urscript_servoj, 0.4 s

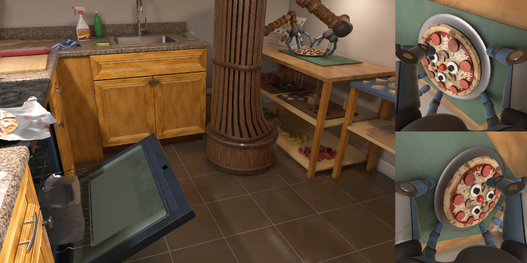R joints 58 54 -82 90 81 -83 -21, 688 -225 862, -2 50 -87, 67 66 36, 159, tips 0 -89 179, 89 0 179, 0 89 179, -91 0 179. L joints 1 29 -19 87 40 -105 -21, 694 -37 862, -5 -49 -87, -64 69 -35, 160, tips 0 89 179, 90 0 179, 0 -90 179, -94 0 178. Torso joints 368. Base. Camera -1848 -1466 1353, 61 66 -43, 74 -68 0
servoj([1.0092, 0.9440, -1.4358, 1.5793, 1.4073, -1.4551, -0.3615]) # right
rq_move(47) # right
set_thumb([0.000, -0.089, 0.179]) # right
set_index([0.089, 0.000, 0.179]) # right
set_middle([0.000, 0.089, 0.179]) # right
set_ring([-0.091, 0.000, 0.179]) # right
servoj([0.0162, 0.5098, -0.3361, 1.5269, 0.6902, -1.8240, -0.3611]) # left
rq_move(47) # left
set_thumb([0.000, 0.089, 0.179]) # left
set_index([0.090, 0.000, 0.179]) # left
set_middle([0.000, -0.090, 0.179]) # left
set_ring([-0.094, 0.000, 0.178]) # left
set_torso([0.368])
set_base([0.000, 0.000, 0.0000])

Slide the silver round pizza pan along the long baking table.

servoj([1.1133, 0.9391, -1.4643, 1.6253, 1.4349, -1.5149, -0.4502]) # right
set_thumb([0.000, -0.090, 0.179]) # right
set_index([0.090, 0.000, 0.179]) # right
set_middle([0.000, 0.090, 0.179]) # right
set_ring([-0.090, 0.001, 0.179]) # right
servoj([-0.0391, 0.4249, -0.3511, 1.6561, 0.6598, -1.8100, -0.2248]) # left
rq_move(45) # left
set_thumb([0.000, 0.090, 0.179]) # left
set_ring([-0.081, -0.001, 0.180]) # left
set_base([0.000, 0.000, 0.0005])
